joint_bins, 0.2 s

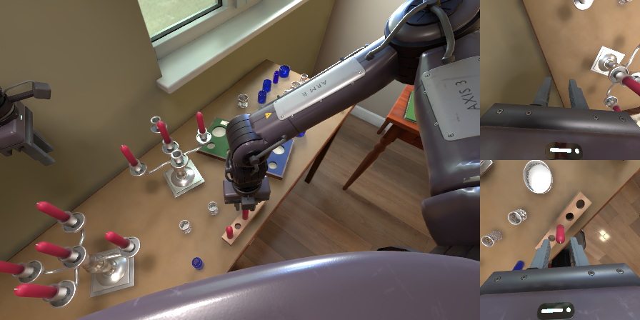R joints 101 23 -126 117 -57 -5 7, 360 -89 899, 0 0 -100, -14 -99 0, 34. L joints 127 48 -136 89 -74 24 -131, 523 350 1070, -1 0 -100, -97 -25 1, 30. Torso joints 798. Base. Camera 125 -15 1497, 54 -13 -83, -23 -97 0

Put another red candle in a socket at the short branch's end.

108 127 128 116 130 115 119 79 126 129 128 129 130 126 129 70 133 128 128 128
